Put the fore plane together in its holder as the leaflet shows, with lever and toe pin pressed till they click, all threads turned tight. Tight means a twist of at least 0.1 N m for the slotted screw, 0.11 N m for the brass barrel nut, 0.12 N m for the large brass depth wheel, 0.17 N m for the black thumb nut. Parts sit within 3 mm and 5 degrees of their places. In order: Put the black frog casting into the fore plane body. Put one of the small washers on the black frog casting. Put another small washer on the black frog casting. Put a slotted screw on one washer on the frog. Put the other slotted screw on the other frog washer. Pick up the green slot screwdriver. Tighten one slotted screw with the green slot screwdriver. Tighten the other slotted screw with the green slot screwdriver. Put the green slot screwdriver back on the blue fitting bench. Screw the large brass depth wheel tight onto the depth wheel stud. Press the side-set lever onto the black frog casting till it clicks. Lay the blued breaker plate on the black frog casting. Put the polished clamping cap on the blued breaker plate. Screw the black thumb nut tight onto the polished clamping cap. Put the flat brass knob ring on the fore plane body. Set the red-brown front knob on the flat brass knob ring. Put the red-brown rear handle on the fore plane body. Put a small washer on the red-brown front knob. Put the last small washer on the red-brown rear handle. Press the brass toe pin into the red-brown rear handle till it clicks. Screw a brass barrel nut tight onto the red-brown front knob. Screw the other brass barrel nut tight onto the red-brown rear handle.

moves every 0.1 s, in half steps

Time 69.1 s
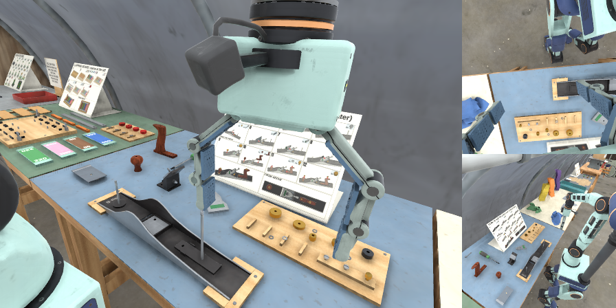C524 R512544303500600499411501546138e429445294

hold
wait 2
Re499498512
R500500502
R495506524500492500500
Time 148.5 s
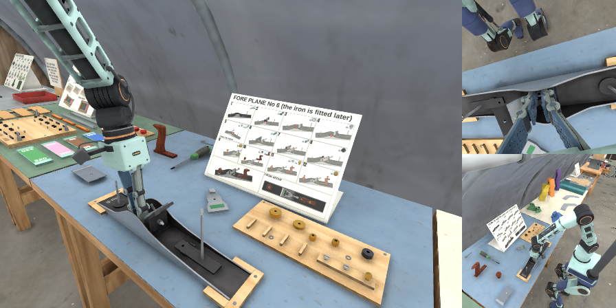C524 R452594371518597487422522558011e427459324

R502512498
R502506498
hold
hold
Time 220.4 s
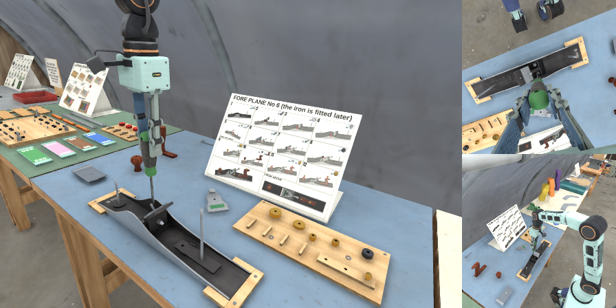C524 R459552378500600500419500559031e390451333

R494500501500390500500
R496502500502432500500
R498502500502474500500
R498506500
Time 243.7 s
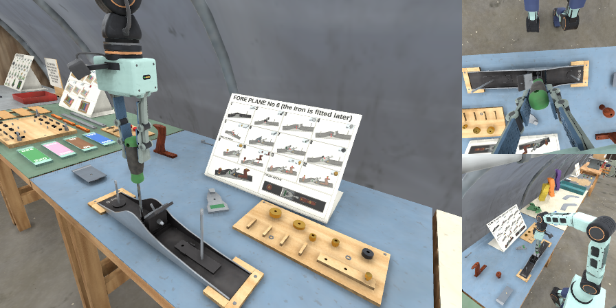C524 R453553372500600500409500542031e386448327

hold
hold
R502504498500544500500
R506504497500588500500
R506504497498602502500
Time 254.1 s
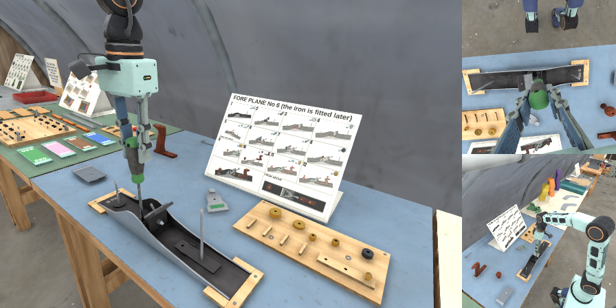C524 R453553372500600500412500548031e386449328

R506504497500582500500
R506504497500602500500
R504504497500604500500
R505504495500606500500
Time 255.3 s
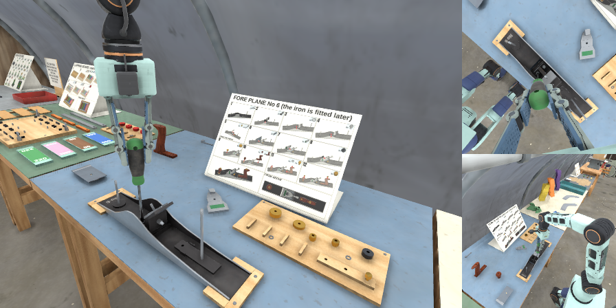C524 R454553368500600500596500529031e382449331

R494504497500602500500
R494504501498602500500
R494504501500596500500
R496498500500560500500
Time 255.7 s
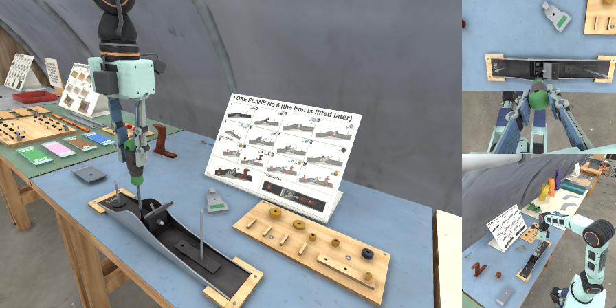C524 R453553368500600500591500460031e380449333

R500492500500510500500
R504490500502450500500
R506492501502406500500
R508496501500390498500
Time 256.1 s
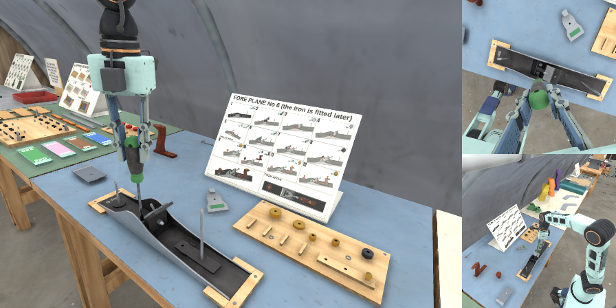C524 R454552368500600500600500504031e380449332

R508500503500386498500
R505500505502382500500
R505500507502384500500
R503500506500384498500
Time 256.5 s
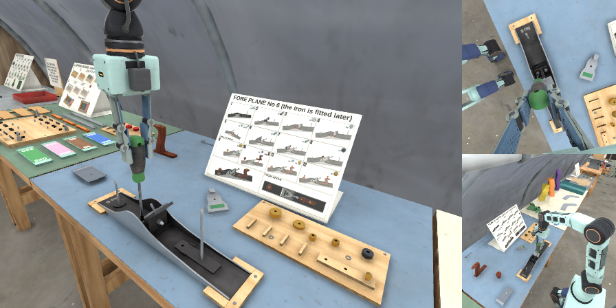C524 R455552369500600500560500580031e383449331

R501500508500382498500
R499500508500384500500
R499500508502386500500
R497500508502384500500
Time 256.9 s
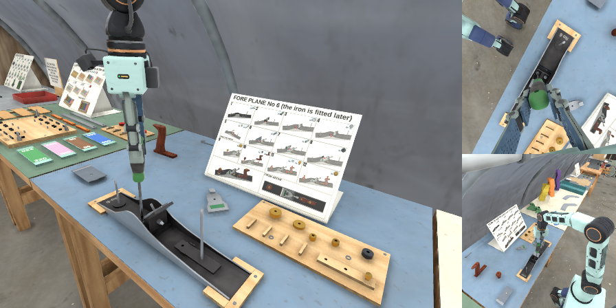C524 R455552371500600500475500597031e384449330

R495498505500384498500
R493498505500382498500
R492500503500392500500
R496502502500432500500
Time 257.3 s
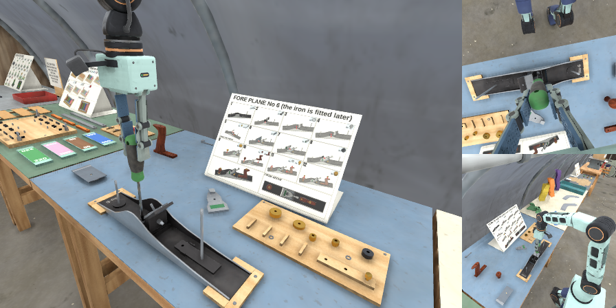C524 R453552372500600499412500548031e385448328

R498504500500472500500
R500506500
R500510500
R500508500
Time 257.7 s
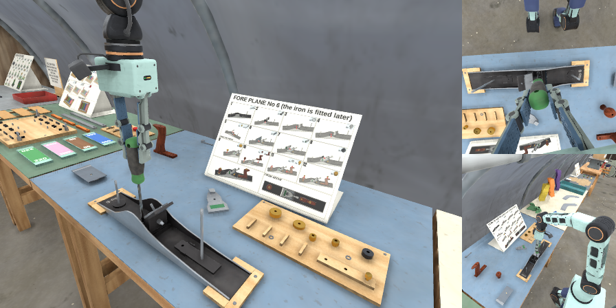C524 R453553372500600499410500543031e385448328

hold
hold
R502504498500544500500
R504504498500588500500
R504504497500604500500
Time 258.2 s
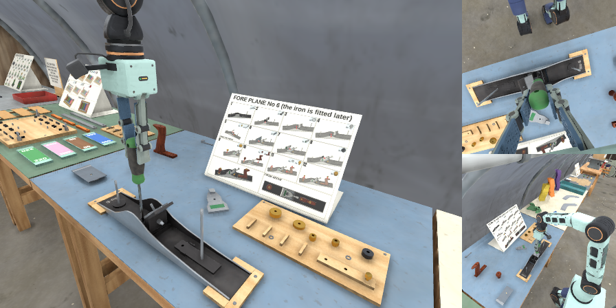C524 R454553371500600500428500569031e385449329

R504504497500606500500
R505504495500604500500e494502513
R503504494500602502500
R501504494500604500500
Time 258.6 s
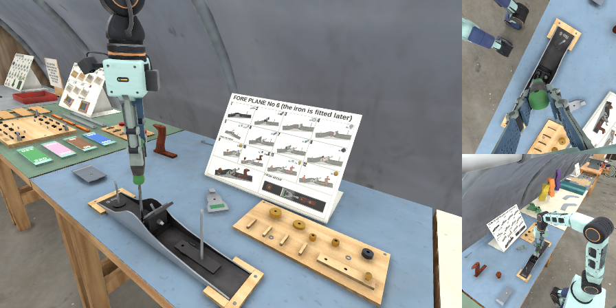C524 R455553370500600499498501600031e384449331

R499504494500606500500
R499504494500604500500
R498504496500606500500
R497504496500606500500
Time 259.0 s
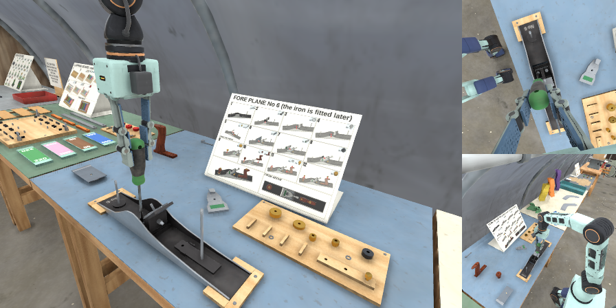C524 R455553369500600499570501572031e383449332

R497504496500606500500
R495504495500606500500
R494504497500606500500
R494504499500606500500e485502510
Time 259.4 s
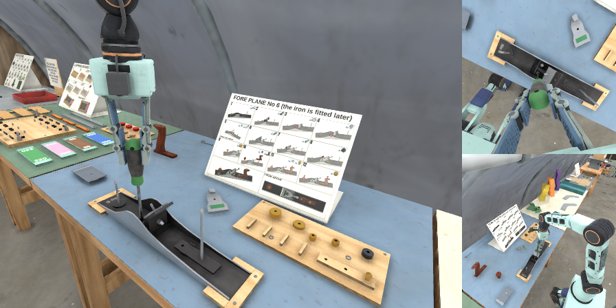C524 R453553368500600500600500500031e381449332

R494504501500596500500
R496498502500560500500
R500492500500510500500
R504490500502452500500
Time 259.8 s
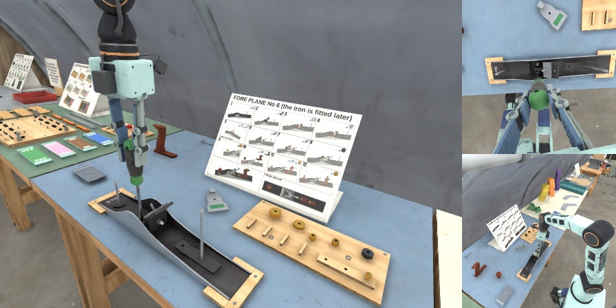C524 R453553368500600500591500459031e379449334

R506492501502406498500
R508496501500388498500
R508500503500384498500
R505500505502386500500
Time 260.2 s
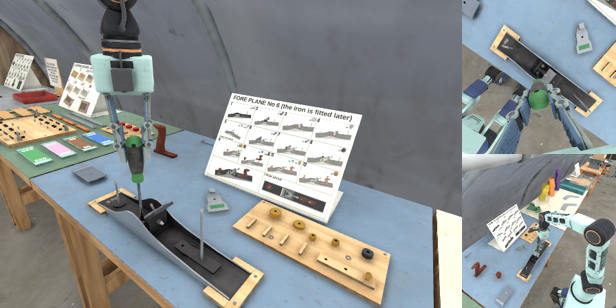C524 R454552368500600500593500536031e381449331

R505500507502382500500
R503500508500384498500
R501500508500382498500
R499500508500386500500
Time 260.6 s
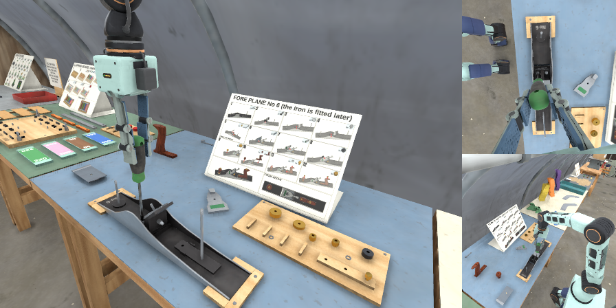C524 R455552370500600500540500592031e383449330

R499500508502384500500
R497500506502386500500
R495498505500382498500
R493500505500384498500
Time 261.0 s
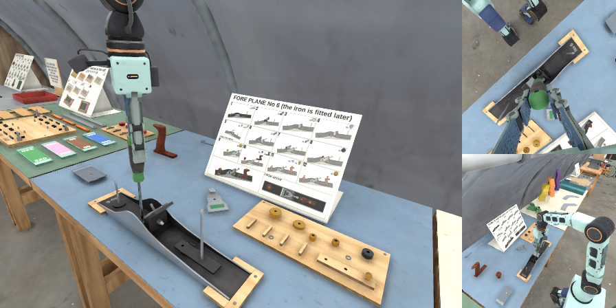C524 R454552371500600500445500583031e385449329

R492500503500390500500
R496500500500432500500
R498502500500474500500
R500508502
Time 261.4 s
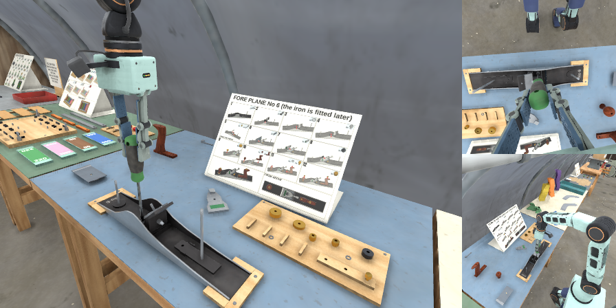C524 R453552372500600500410500543031e385448328

R500512500
R500508500500500500500
hold
hold
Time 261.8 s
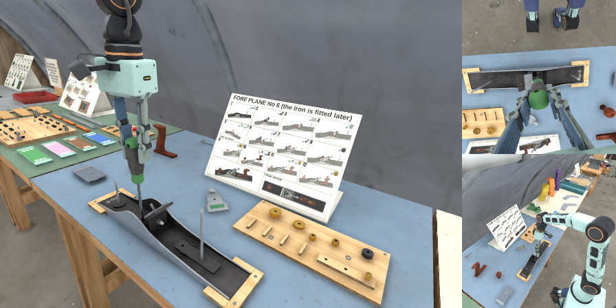C524 R453554372500600500410500543031e385449328

R502504498500544500500
R506504497500588500500
R506504497500602500500
R504504497500604500500e494502513
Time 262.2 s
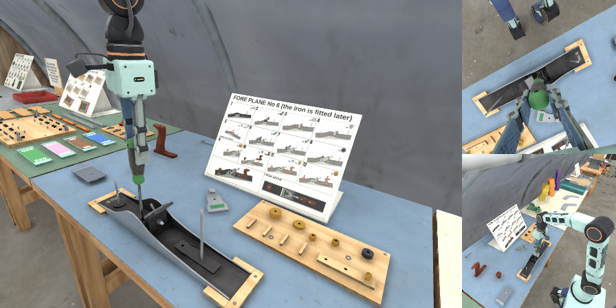C524 R454554371500600500443500582031e385449329

R503504494500604500500
R503504494500606500500
R503504494500604500500
R501504494500604502500
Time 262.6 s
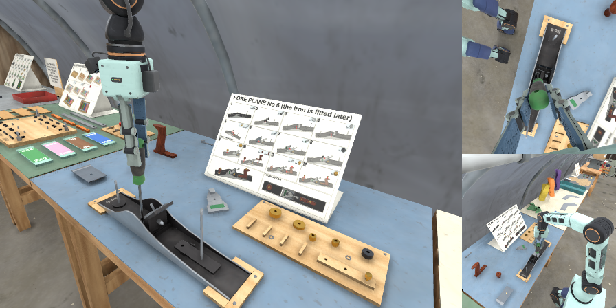C524 R455554370500600500518500598031e384449331

R499504494500604500500
R497504494500606500500
R497504496500606500500
R497504496500606502500
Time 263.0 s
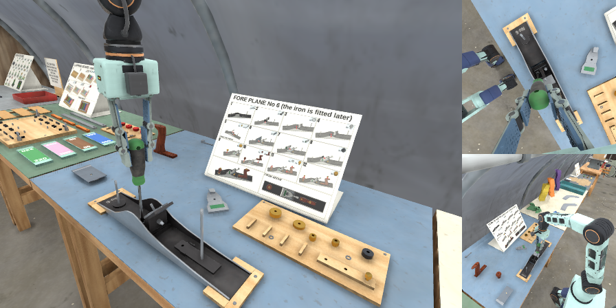C524 R454554368500600500582500557031e382449332

R494504497500606500500
R492504497500604500500e485500510
R492504499500604500500
R494504501500598500500
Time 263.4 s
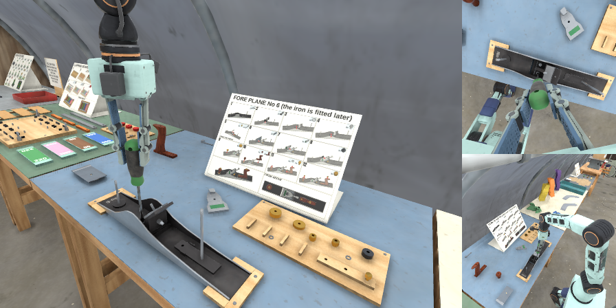C524 R453554368500600500598500481031e379449334

R496498502500560500500
R500492500500510500500
R504490500502450500500
R506492501502406500500
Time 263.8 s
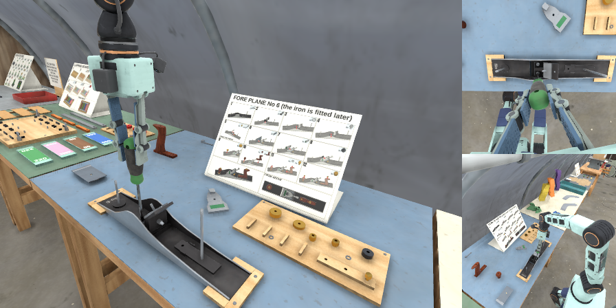C524 R453552368500600500596500472031e379449333

R508496501500386498500
R507500505500384498500
R507500505502384500500
R505500507502382500500
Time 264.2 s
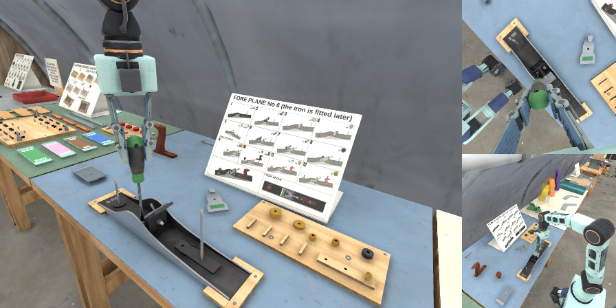C524 R454552368500600500588500547031e382449332

R503500506500386498500
R501500508500384498500
R499500508500382500500
R499500508502384500500
